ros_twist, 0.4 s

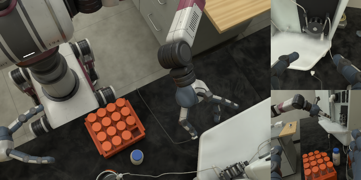R 427 -55 345, 21 98 -7, 97 -21 -8, 126, tips 0 -75 145, 23 74 147, 0 74 147, -23 74 147. L 606 377 300, 82 6 -57, 7 -100 0, 65, tips 0 42 145, 23 -103 129, 0 -40 146, -23 -103 129. Camera 674 108 1109, -30 16 -94, 46 89 0

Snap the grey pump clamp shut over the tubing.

finished: true
